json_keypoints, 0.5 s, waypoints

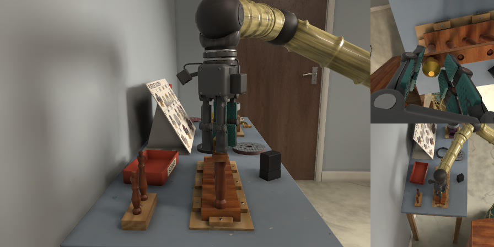R 730 85 176, 0 -1 -100, -47 -88 0, 36. Camera 759 612 321, 7 -98 -21, -100 -7 -3
{"arm": {"points": [729.6, 86.1, 296.0, 743.2, 109.9, 175.9, 717.0, 61.0, 176.1]}}

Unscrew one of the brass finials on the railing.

{"arm": {"points": [730.0, 84.2, 296.2, 749.0, 90.2, 176.3, 712.2, 78.5, 176.1]}}
